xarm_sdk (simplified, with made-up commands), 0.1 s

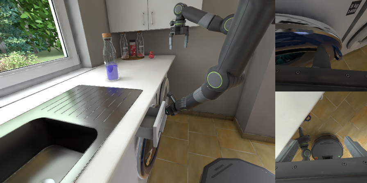R 598 47 987, 0 0 -100, 0 -100 0, 110. L 525 225 587, 79 21 -58, 28 -96 4, 0. Camera -103 665 1089, 84 -36 -41, -42 -90 -7
right.set_servo_cartesian([598.0, 46.7, 987.5, 179.9, 0.1, 0.0])
right.set_gripper_position(850)
left.set_servo_cartesian([524.9, 224.6, 587.1, 176.3, -54.8, 19.3])
left.set_gripper_position(0)

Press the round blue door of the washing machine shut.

right.set_servo_cartesian([597.3, 46.3, 987.7, 179.9, 0.2, 0.0])
left.set_servo_cartesian([536.9, 234.3, 586.7, 176.5, -53.7, 20.6])
left.set_gripper_position(1)
